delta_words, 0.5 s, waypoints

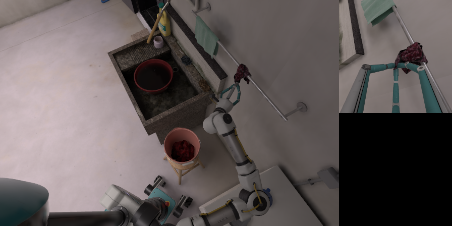R 280 946 595, 52 19 84, 79 -49 -37, 2, tips 0 -7 198, 6 5 200, -6 5 198. Base. Camera 2230, -8 90 42, 100 9 0

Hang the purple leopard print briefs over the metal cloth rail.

R left 2 down 16 near 1 open 68t500537481i452470466m545472468 B500500500
